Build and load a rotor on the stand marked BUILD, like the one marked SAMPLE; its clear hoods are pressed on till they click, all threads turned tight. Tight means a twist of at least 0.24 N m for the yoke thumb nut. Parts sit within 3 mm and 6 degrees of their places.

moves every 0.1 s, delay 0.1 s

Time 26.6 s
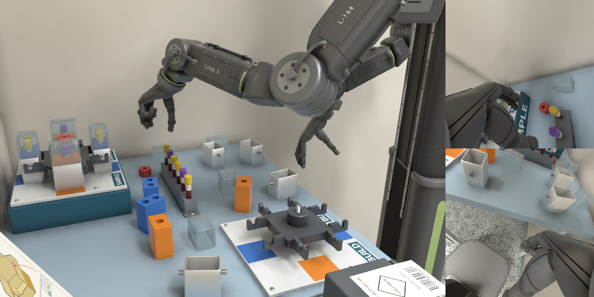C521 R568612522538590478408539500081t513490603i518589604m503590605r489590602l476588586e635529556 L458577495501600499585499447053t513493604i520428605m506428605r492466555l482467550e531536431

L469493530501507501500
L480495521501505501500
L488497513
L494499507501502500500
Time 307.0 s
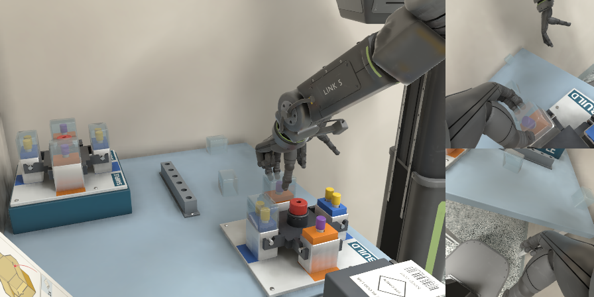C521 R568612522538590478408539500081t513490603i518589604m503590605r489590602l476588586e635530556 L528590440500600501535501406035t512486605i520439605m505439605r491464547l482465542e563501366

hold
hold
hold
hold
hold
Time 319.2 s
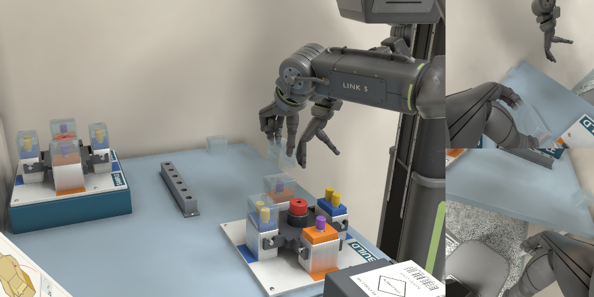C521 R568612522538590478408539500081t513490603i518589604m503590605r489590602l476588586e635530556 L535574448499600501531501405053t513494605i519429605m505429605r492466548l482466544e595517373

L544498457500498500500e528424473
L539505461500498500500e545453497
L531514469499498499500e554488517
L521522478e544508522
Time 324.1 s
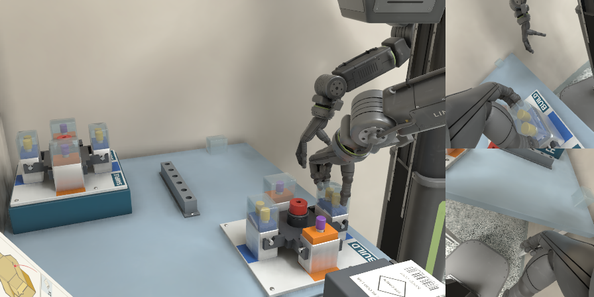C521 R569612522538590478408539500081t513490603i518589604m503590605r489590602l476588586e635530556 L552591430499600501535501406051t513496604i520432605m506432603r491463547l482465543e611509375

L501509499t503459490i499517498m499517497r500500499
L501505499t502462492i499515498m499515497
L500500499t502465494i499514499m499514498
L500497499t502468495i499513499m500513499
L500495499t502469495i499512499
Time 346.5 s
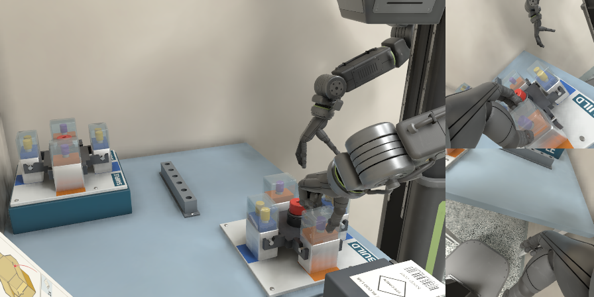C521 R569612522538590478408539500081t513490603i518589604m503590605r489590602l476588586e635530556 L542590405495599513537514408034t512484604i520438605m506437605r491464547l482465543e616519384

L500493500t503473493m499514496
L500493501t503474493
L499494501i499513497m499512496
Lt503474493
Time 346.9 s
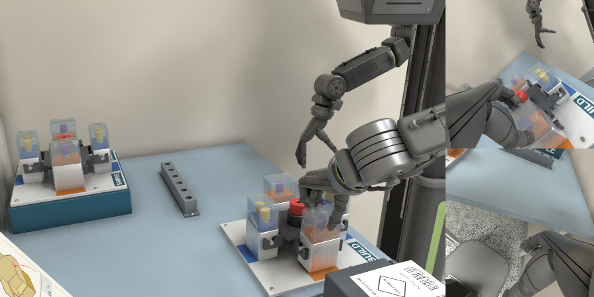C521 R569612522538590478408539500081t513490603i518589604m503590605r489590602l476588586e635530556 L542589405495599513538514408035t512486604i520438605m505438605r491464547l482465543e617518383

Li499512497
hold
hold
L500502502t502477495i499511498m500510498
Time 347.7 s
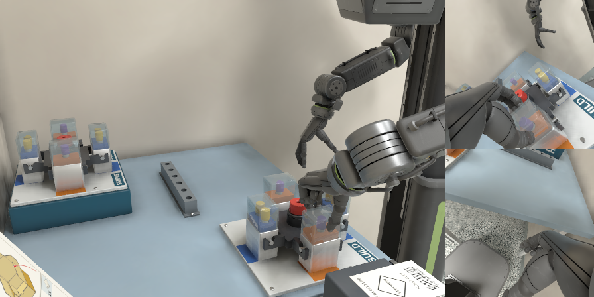C521 R569612522538590478408539500081t513490603i518589604m503590605r489590602l476588586e635530556 L542590405495599513537514408035t511486604i520438605m505438606r491464547l482465543e616519384

Lt501482497i500508499
L499501501t501483497m500508498
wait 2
Lt501487498i499506499m499506498
L500500500t500496500i500502500m500502500
L500499500t500501500i500499500m500499500
L499497500t500501500i500499500
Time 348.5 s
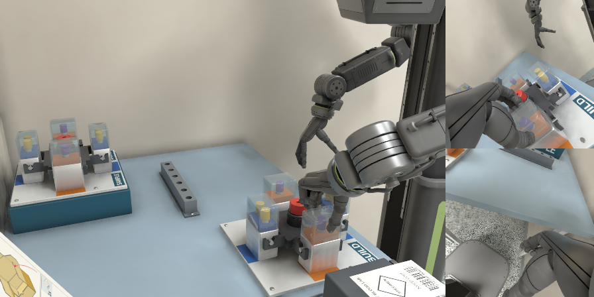C521 R569612522538590478408539500081t513490603i518589604m503590605r489590602l476588586e635530556 L542590405495599513538514408038t512487605i520437606m506437606r491464547l482465543e616519384

L499489501t500502500i500498500m500498500
L499480503499500499500t500502500i500498500m500498500
L495472513497498498500t500505500i500494500m500494500r500501501l500500501
L490469525494496497500t501506500i500492500m500492500r500500503l501502502
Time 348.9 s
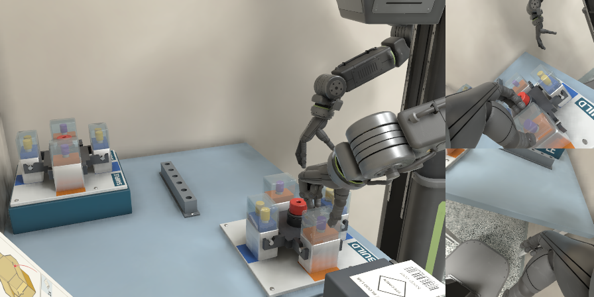C521 R569612522538590478408539500081t513490603i518589604m503590605r489590602l476588586e635530556 L542585406496599512538513408044t512490605i520434606m506434606r491464547l482465543e617516382

L485474537493494497500t501504500r500501503l500502504
L483483543493494497500m500497499r500501506l500501503
L485495538494495498500
L488503530495496498500r500501504l501500501
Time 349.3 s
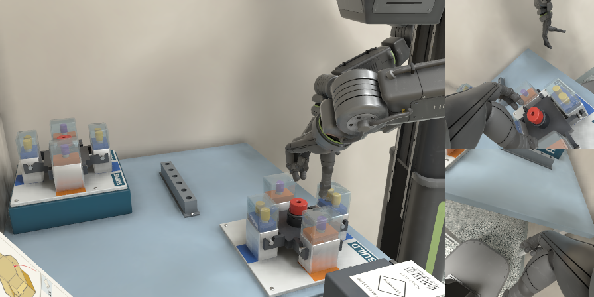C521 R569612522538590478408539500081t513490603i518589604m503590605r489590602l476588586e635530556 L537578418499600503544503410053t512494605i520428606m506428605r491466553l482467547e614516380

L493508518497497499500i499500499r500500502l501500501
L496508510498498499500l500500501
L499506504r500500501l500500501
Ll500500501
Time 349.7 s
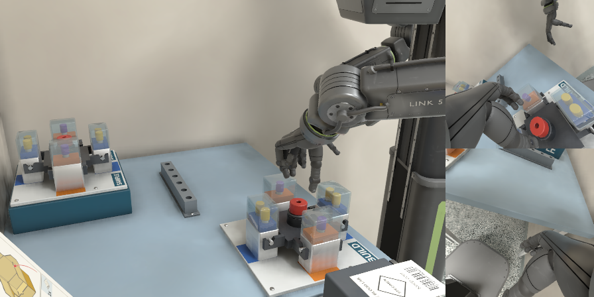C521 R568612522538590478408539500081t513490603i518589604m503590605r489590602l476588586e635530556 L535581422501600500547500412054t513494605i520428605m506428605r492466555l482467548e612519381

Ll501500501
Ll500500501
Ll500500501
Ll500500501
L499504501t500496500i500505500m499505500
L499511501
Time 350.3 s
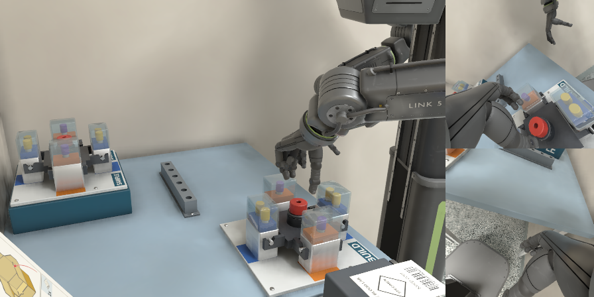C521 R568612522538590478408539500081t513490603i518589604m503590605r489590602l476588586e635530556 L535581422501600500547500412052t513493605i520429605m506429605r492466556l482467550e612519381

L499517501t500496500
L499521501t500496500i500502500
L499522501500500501500t500499500i501500500
L499522501t500499500
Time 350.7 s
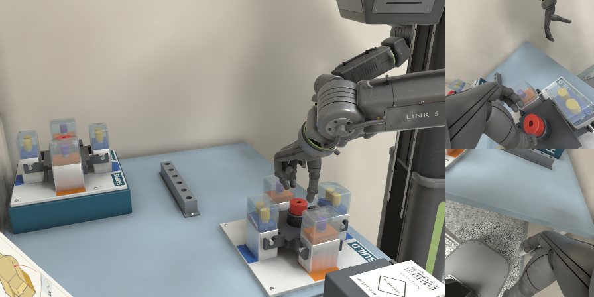C521 R568612522538590478408539500081t513490603i518589604m503590605r489590602l476588586e635530556 L535588422500600500547500412044t513489605i520433605m505432605r492466556l482467550e611522382

L500519501
L500515501
L500510501
L500505501i499500500
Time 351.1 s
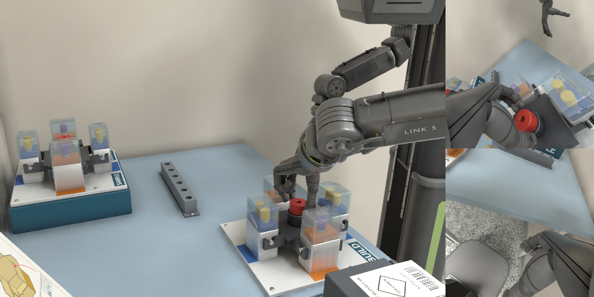C521 R569612522538590478408539500081t513490603i518589604m503590605r489590602l476588586e635530556 L535593422500600500546500411044t513489605i520432605m505433605r492466556l482467550e610524384

hold
hold
hold
L499500501500480500500t500498500i500502500m500502500
L499500501500461500500t500495499r500500499
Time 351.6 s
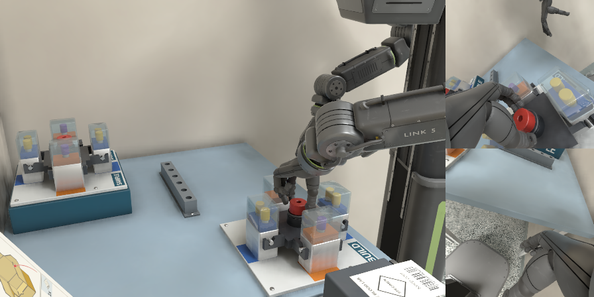C521 R568612522538590478408539500081t513490603i518589604m503590605r489590602l476588586e635530556 L535594422500600500547500412044t513489605i520432605m505433605r492466556l482467550e611524385

L500499501500446500500t500499500r500501500e549521567
L501498500499444500500t500496500i500502500m500502500r500500499
L501499500499458500500t500501500i500501500m501500500r500500501
hold
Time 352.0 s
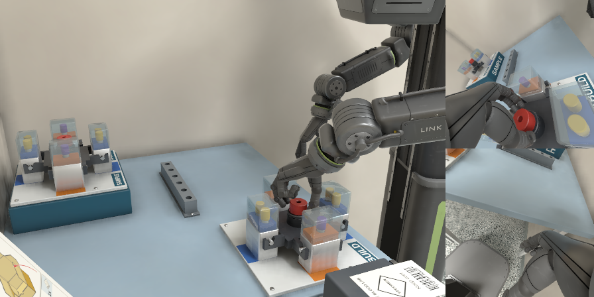C521 R569612522538590478408539500081t513490603i518589604m503590605r489590602l476588586e635530556 L535594423500600500587500450038t513485605i520435605m505435605r492466555l482467550e626531407

L499500499i500499500m500499500
hold
hold
Lr500500499
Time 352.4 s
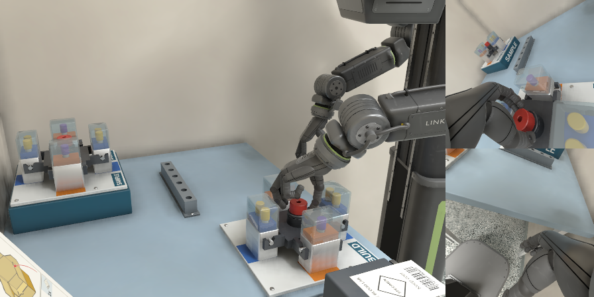C521 R568612522538590478408539500081t513490603i518589604m503590605r489590602l476588586e635530556 L535594422500600500593500462040t513487604i520434605m505434605r492466556l482467550e627532411

hold
Lt500497500i500502500m500502500
Lt500495500i500505500m500505500
hold
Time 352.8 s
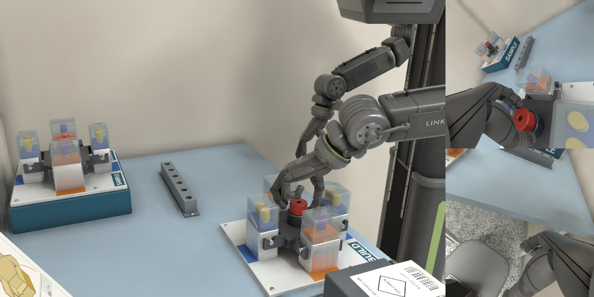C521 R569612522538590478408539500081t513490603i518589604m503590605r489590602l476588586e635530556 L535594422500600500593500462038t513485604i520435605m505435605r492466555l482467550e627532411

Lt500496500i500504500m500505500
Lt500497500i500504500m500505500
Lt500499500i500504500m500505500
Lt500502500i500504500m500505500
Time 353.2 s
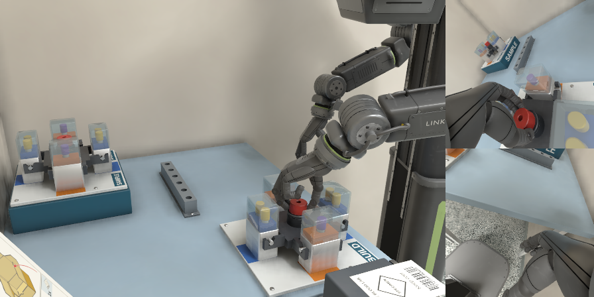C521 R569612522538590478408539500081t513490603i518589604m503590605r489590602l476588586e635530556 L535594422500600500593500462028t513482604i520441605m505442605r492466555l482467550e627532411

Lt500494499i500502500m500502499
Lt501481495i499506498m500507497r500500498l501500498
Lt503471490i499512496m500512494
L500500501500502500500t503470489i499514496m500514494r500500497
L499499501500512500500i498515496m499515494l501500498
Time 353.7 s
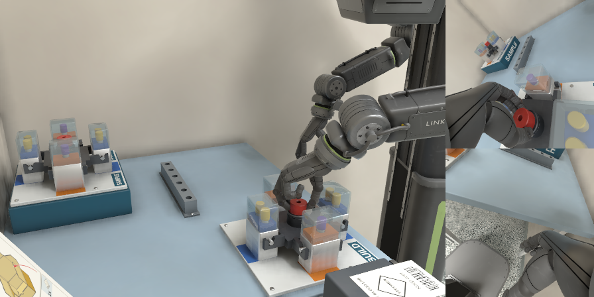C521 R569612522538590478408539500081t513490603i518589604m503590605r489590602l476588586e635530556 L535594422500600500592500462024t513479604i520443605m505443605r492466553l482467548e627532411

L499499501500525500500r500500498
L499499501500534500500t503471489r500500498l500500498e474482441
L499498501500536500500r500500498l500500498
L500498501500526500500
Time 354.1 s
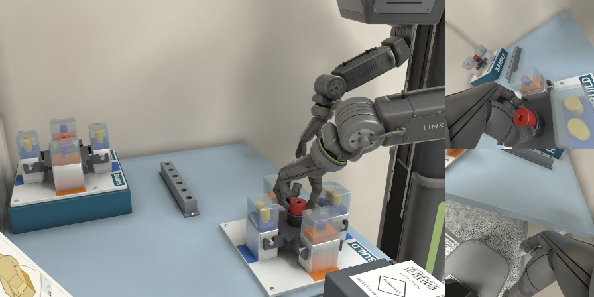C521 R568612522538590478408539500081t513490603i518589604m503590605r489590602l476588586e635530556 L535594422500600500576500435023t519479604i519443605m503445605r492467551l482467546e620527395

L500498502500515500500t495471489i499515495m502512495r500500498l500499498
hold
Lt490472489r500499498
hold
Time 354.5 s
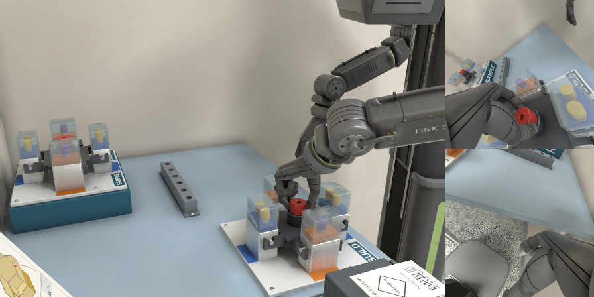C521 R568612522538590478408539500081t513490603i518589604m503590605r489590602l476588586e635530556 L535594422499600499567500426023t521479604i519443605m505445605r492466549l482466544e617525390

Lt489471488l500499499
L501499502500508500500
L501499503500522500500t488471488r500499499
L501499502500527500500
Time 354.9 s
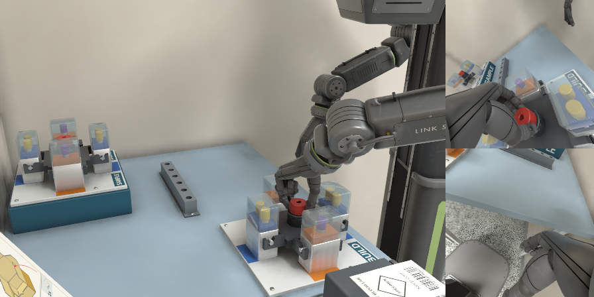C521 R568612522538590478408539500081t513490603i518589604m503590605r489590602l476588586e635530556 L535594422499600500561500421022t520479604i519443605m505445605r492466548l482465543e614524387

L501499501500521499500t487471488
hold
Lt484472488i499513496m501513494r499499499
hold
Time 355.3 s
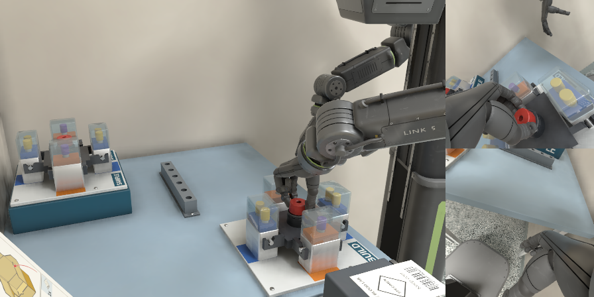C521 R568612522538590478408539500081t513490603i518589604m503590605r489590602l476588586e635530556 L535594422500600500547500412022t521478604i519443605m504444605r492465547l482465543e609522382

L500499501500502500500
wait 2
L499498500t490478492i500510497m501511496
Lt495493498i500503499m500504499
L499497501t500501500i500499500m500499500
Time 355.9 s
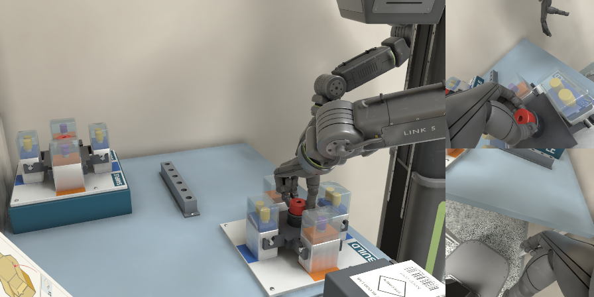C521 R569612522538590478408539500081t513490603i518589604m503590605r489590602l476588586e635530556 L535594422500600500546500411022t521478604i520444605m504444605r491464547l482465543e609522382

L499495501i499499500
L499487500t498502500i499499500m500498500
L498477497t498502500i500498500m500498500e502490494
L494470485t497505500i500494500m500494500r500501501l500500501e500484489
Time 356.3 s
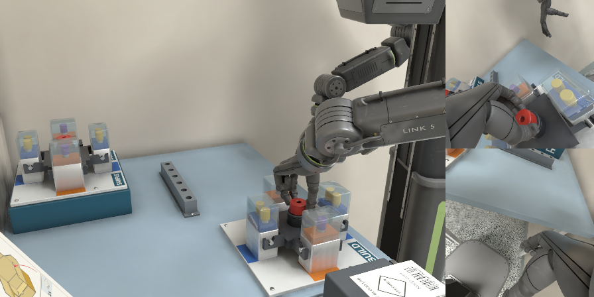C521 R569612522538590478408539500081t513490603i518589604m503590605r489590602l476588586e635530556 L535591422500600500545500411027t522481604i519441605m504442605r491464547l482465543e609520380

L488467472t495510500i500488500m501489500l501502502e497481485
L483469459t494512500i500488500m501488500r500500504l500502504
L480473452t494508500i500493500r500501503l500501503
L479476450r500501506
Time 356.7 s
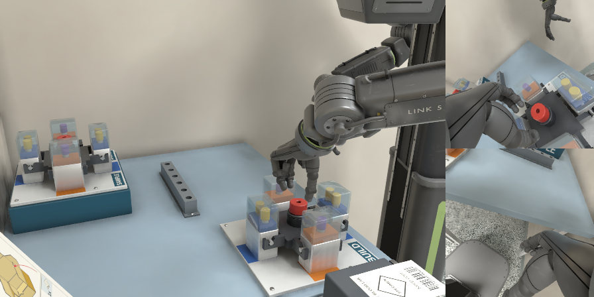C521 R568612522538590478408539500081t513490603i518589604m503590605r489590602l476588586e635530556 L531581413500600500545500411049t516491604i520429605m505430606r491465549l482467546e607514375

L479479452l501500501
L482482460l501500501
L486486469t499500500r500500502l500500501
L491490479i500499500l500500501
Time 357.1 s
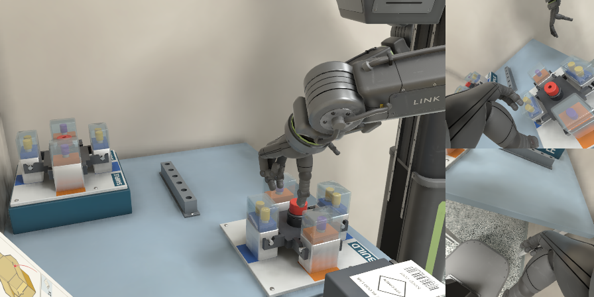C521 R568612522538590478408539500081t513490603i518589604m503590605r489590602l476588586e635530556 L525574397500600500545500411052t513493604i520429605m505428605r491466554l482467547e603511372

L494494487l500500501
L497497493l500500501
Ll500500501
L499499500l501500501
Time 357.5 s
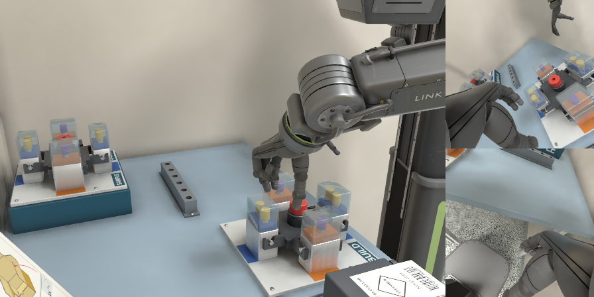C521 R568612522538590478408539500081t513490603i518589604m503590605r489590602l476588586e635530556 L523572392500600500545500411053t513493604i520428605m505428605r491466555l482467549e602510371

Ll501500501
hold
Ll500500501
hold
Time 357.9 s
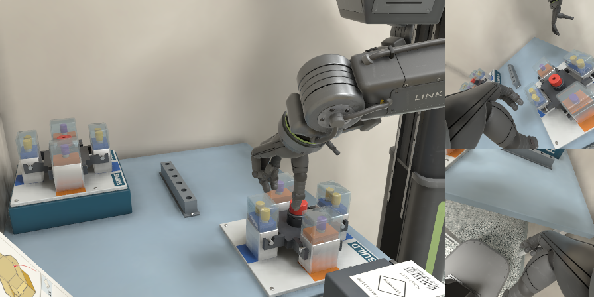C521 R568612522538590478408539500081t513490603i518589604m503590605r489590602l476588586e635530556 L523572392500600500545500411053t513493604i520428605m505428605r491466555l482467549e602510371

hold
hold
hold
hold
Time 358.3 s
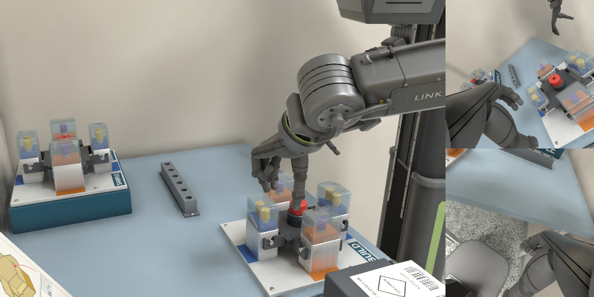C521 R568612522538590478408539500081t513490603i518589604m503590605r489590602l476588586e635530556 L523572392500600500545500411053t513493604i520428605m505428605r491466555l482467550e602510371

done
